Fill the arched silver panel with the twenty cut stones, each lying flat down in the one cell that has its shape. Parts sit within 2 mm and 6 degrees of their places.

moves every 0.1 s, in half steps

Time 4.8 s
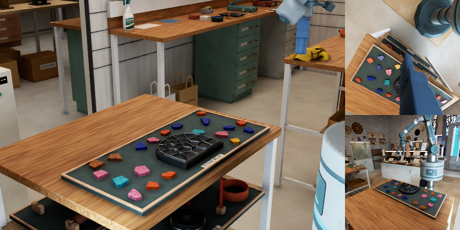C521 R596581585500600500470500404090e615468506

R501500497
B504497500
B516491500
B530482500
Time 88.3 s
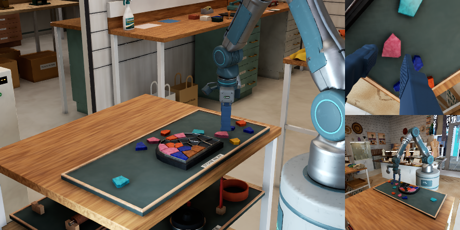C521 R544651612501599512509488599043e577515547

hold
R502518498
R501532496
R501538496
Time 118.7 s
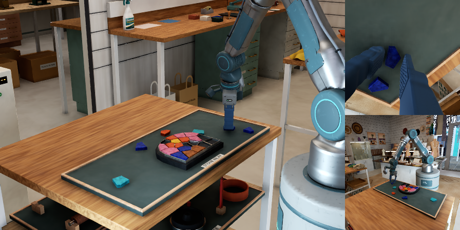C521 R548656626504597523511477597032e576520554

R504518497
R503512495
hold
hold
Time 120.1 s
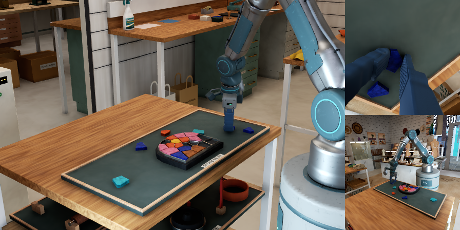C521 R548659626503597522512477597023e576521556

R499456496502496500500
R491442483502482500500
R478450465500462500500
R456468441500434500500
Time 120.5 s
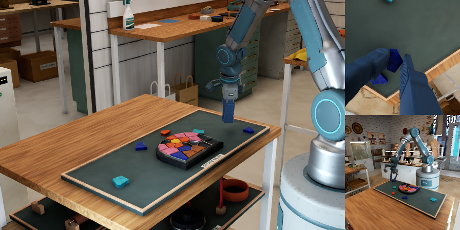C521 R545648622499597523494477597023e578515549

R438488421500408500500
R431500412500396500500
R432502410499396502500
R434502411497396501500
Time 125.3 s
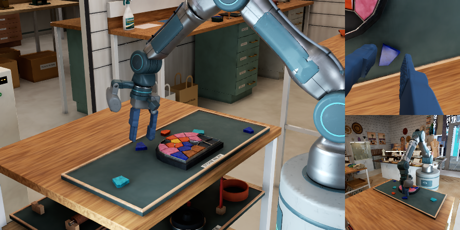C521 R466651578482598493411481459044e544529538

hold
R501518496
R501532496
R501538496
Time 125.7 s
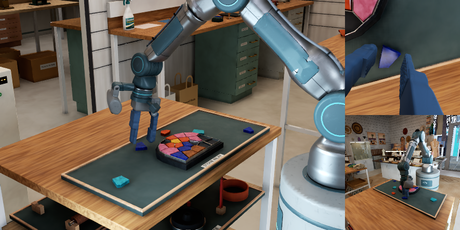C521 R466654578482598493411481459044e543531539

R501530496
R503520497
R503510497
R501506496
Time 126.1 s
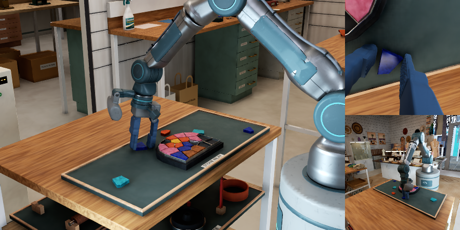C521 R466658578482598493411481459044e541533540

R501502496
hold
R501502496500500500480
hold
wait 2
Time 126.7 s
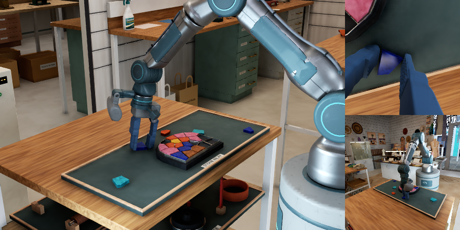C521 R466658578482598493411481459036e541533540

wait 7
R501500496
hold
hold
R503476497
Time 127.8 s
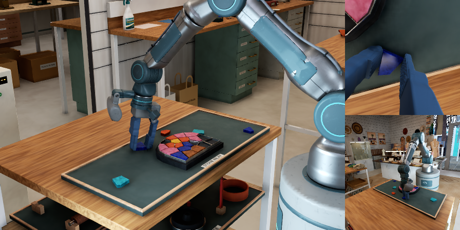C521 R466658578482598493411481459035e541533540

R505454498
R524440499500494500500
R549450500500488500500
R586468505499478502500
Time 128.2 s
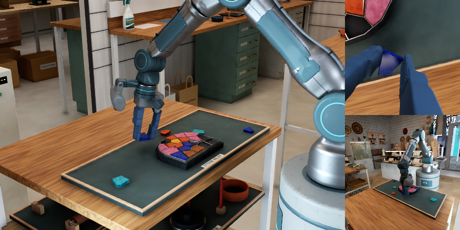C521 R471649578482598492413480456035e547526537

R619488509499472502500
R636500509500468500500
R640500508499466497500
R638500507499464497500
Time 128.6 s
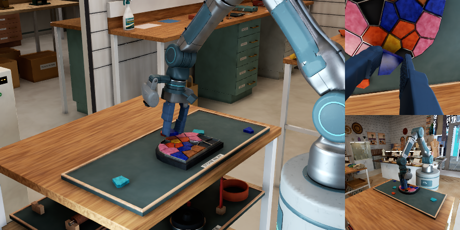C521 R496647580483598488424479438035e560517538

R635502509498466499500
R614510506500472500500
R586516504500478497500
R548514500500488497500
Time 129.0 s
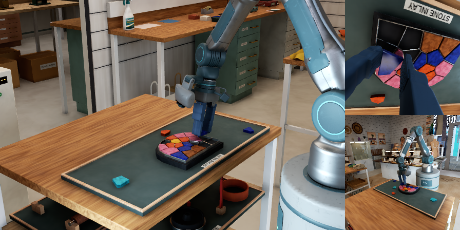C521 R517648582484598485437478425035e571513540

R518506499
hold
hold
hold
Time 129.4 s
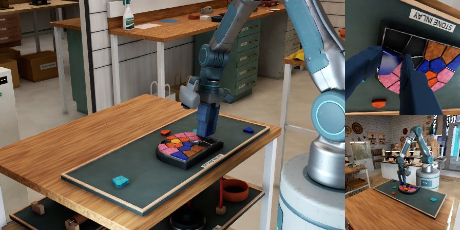C521 R521649583486598484440479423035e571513541

R502508496
R502514496
R502516496
R500510497
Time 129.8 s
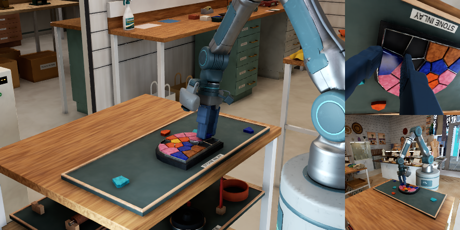C521 R521651582486598484440479423035e570514542

R500506497501500502500
R500504497
R503504497
hold
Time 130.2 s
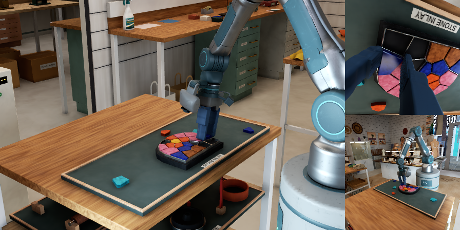C521 R521652583486598485440479423035e570515542

hold
hold
R502502496500500500510
R502502496500500500506
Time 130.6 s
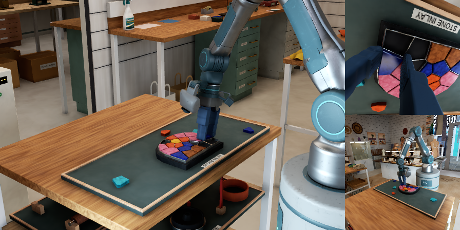C521 R521652583486598485440479423037e570515542

hold
hold
R500500497
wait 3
R500488494
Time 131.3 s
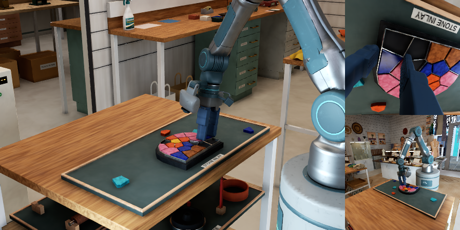C521 R521652582486598485440479423041e570515542

R502476496500496500500
R519470507500484500500
R545474525500464500500
R579484547500436500500
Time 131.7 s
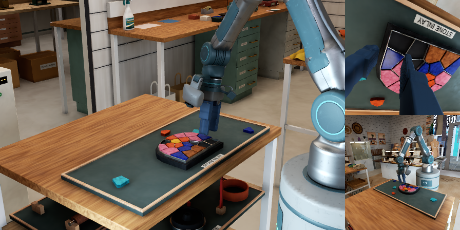C521 R525647584488598483449479416041e573513541

R605494564500410500500
R620500571502398499500
R623502573501394497500
R623502572502394498500
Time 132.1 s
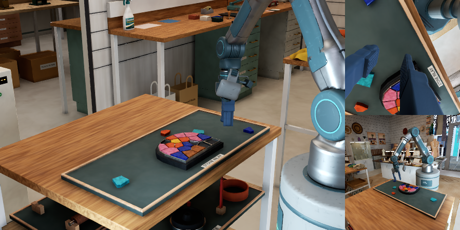C521 R547646599500598480513480403041e580515548

R619504571502396498500
R602518560502412499500
R578532545502434496500
R543528526502462497500
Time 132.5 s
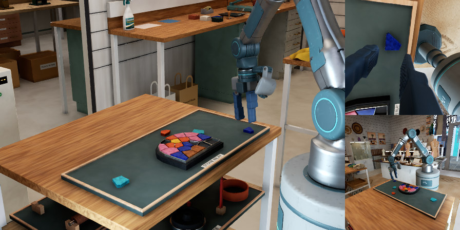C521 R567649612511598484567480428041e585518555

R516514508
hold
hold
hold
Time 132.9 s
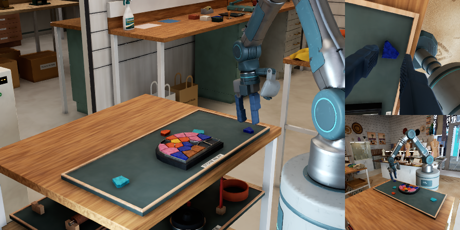C521 R569650613513598485571480432041e585518556

R503518497
R503534497
R503538497499500499500
R500530497
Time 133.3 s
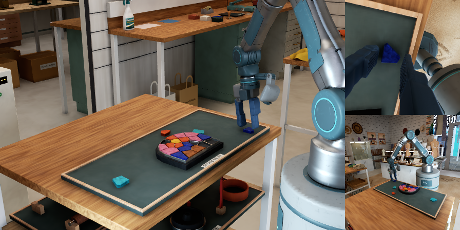C521 R569656613514598485571480432041e584521559

R501520496
R501514496
hold
hold
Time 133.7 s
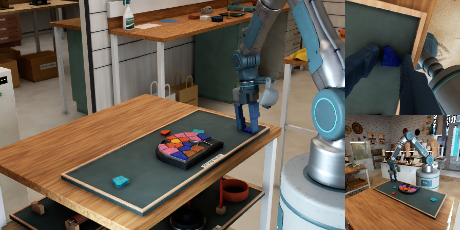C521 R569658613514598485571480432041e583522561

R503502497500500500480
hold
hold
hold
